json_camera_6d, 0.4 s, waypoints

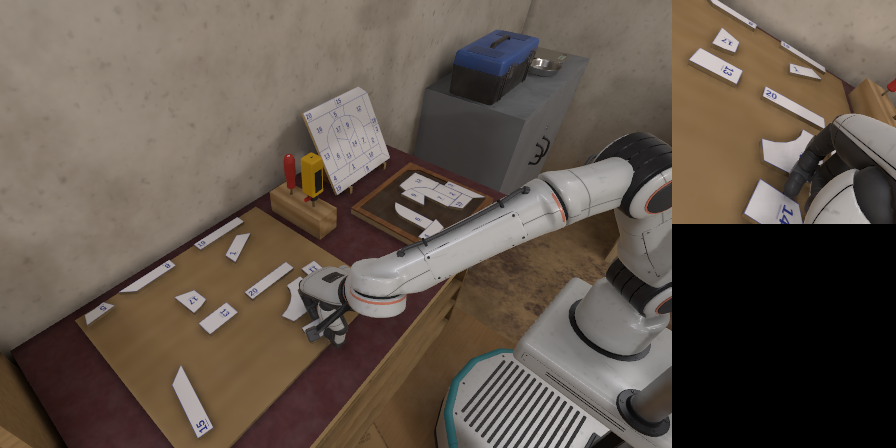R -30 223 840, -1 75 66, -56 -55 62, 18, tips 24 37 155, 24 92 157, 9 61 96, -14 57 86, -30 57 78. Base. Camera 744, 1 -74 -67
{"arm": {"position": [-0.030, 0.223, 0.840], "rotation": [-0.829, 0.361, -0.427, -0.559, -0.555, 0.616], "gripper": 0.018, "thumb": [0.024, 0.037, 0.155], "index": [0.024, 0.092, 0.157], "middle": [0.009, 0.061, 0.096], "ring": [-0.014, 0.057, 0.086], "little": [-0.030, 0.057, 0.078]}, "base": [0.000, 0.000, 0.000]}

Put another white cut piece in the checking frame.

{"arm": {"position": [-0.032, 0.215, 0.836], "rotation": [-0.829, 0.361, -0.427, -0.559, -0.555, 0.616], "gripper": 0.004, "thumb": [0.025, 0.050, 0.150], "index": [0.026, 0.080, 0.152], "middle": [0.009, 0.062, 0.090], "ring": [-0.014, 0.059, 0.081], "little": [-0.030, 0.059, 0.072]}, "base": [0.000, 0.000, 0.000]}
